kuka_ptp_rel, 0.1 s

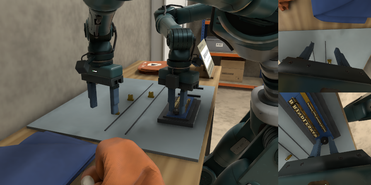R joints 79 -10 -102 104 -103 83 43, 233 118 57, 0 0 -100, -96 29 0, 25. L joints 106 53 -123 113 -89 68 -48, 414 246 90, 0 0 -100, 97 -25 0, 68. Torso joints 392. Base. Camera 98 796 355, 33 -88 -34, -94 -35 -1

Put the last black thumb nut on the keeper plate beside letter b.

R: PTP_REL {A1 0.69, A2 -0.18, A3 -0.46, A4 -0.10, A5 0.56, A6 -0.68, A7 -7.29}
R: GRIP(40.0)
L: PTP_REL {A1 -0.02, A2 0.01, A3 0.00, A4 -0.04, A5 0.01, A6 -0.02, A7 -0.05}
